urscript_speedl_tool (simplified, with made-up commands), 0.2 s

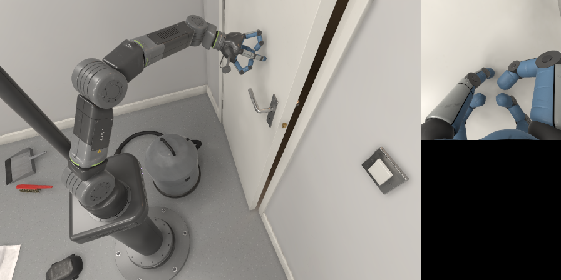R 165 574 719, 92 37 -11, -6 41 91, 9, tips 0 -3 148, 23 0 108, 0 23 108, -23 0 108. Camera 1719, -2 84 55, 100 3 0

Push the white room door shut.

speedl(in_tool([-0.038, 0.015, 0.081, 0.05, -0.04, 0.06]), a=5)
rq_move(243)
set_thumb([0.000, 0.008, -0.007])
set_index([0.000, 0.000, 0.000])
set_middle([0.000, 0.000, 0.000])
set_ring([0.000, 0.000, 0.000])
